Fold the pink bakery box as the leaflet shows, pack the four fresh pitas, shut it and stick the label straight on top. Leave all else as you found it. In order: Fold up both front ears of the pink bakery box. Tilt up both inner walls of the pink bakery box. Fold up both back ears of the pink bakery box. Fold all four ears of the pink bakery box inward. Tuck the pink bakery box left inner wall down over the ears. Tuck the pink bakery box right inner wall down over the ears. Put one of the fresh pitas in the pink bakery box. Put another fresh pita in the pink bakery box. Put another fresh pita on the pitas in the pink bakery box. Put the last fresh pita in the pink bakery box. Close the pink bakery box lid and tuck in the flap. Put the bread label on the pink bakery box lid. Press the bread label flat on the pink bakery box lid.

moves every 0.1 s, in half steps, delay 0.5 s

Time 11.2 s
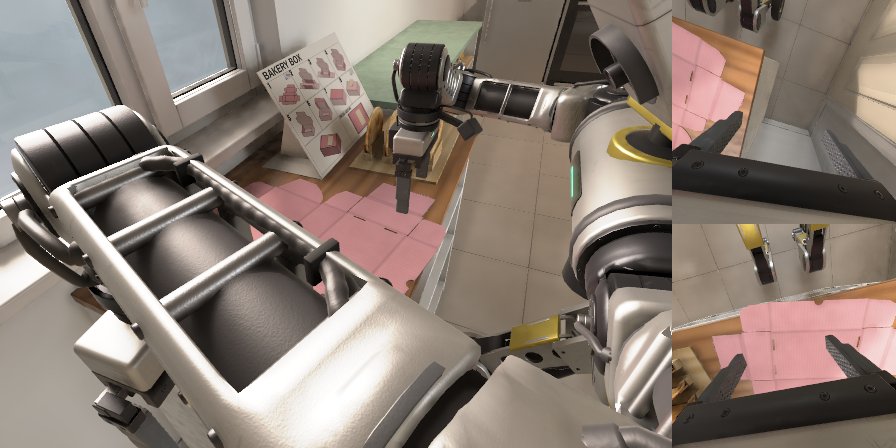C538 R530597390500600500458500409110e559573448 L469579291499600503467502406110e525529243

L515540478512488493500e516546472
L516544487512490493500e512550475
L514548497513492492500e507552478
L515550510513494492500e500558483
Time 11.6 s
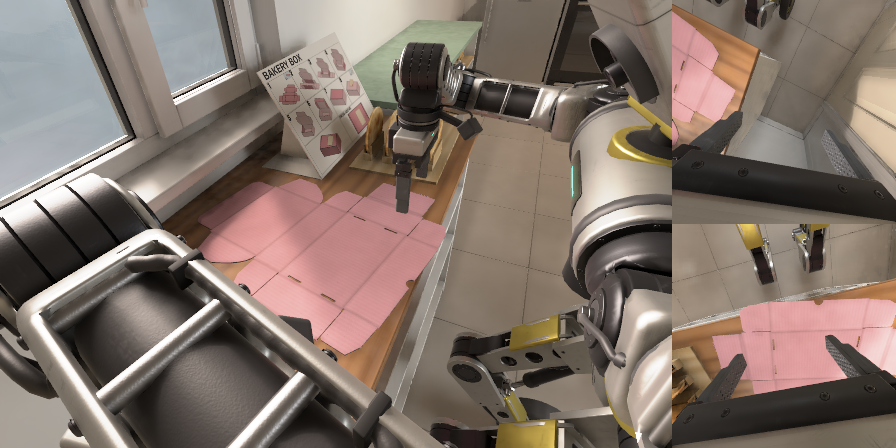C538 R530596390500600500458500409110e559573449 L471583282499600508479508403110e530535236

L514550522513496492500e493562488
L514548536513500492500e486560495
L514546548513504492500e480556501
L514542555510508492500e474554506
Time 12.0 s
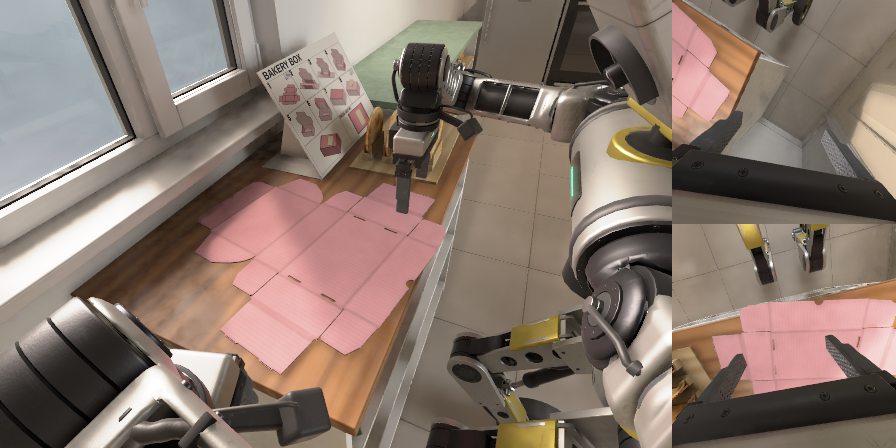C538 R530596390500600500458500409110e559573448 L474592277502599517489517402110e534545230

L515536563509512494500e468550515
Re499500502 L515532571508514496500e462544520
Re499500502 L516524573505516496500e459534525
L515518575503518499500e454524529
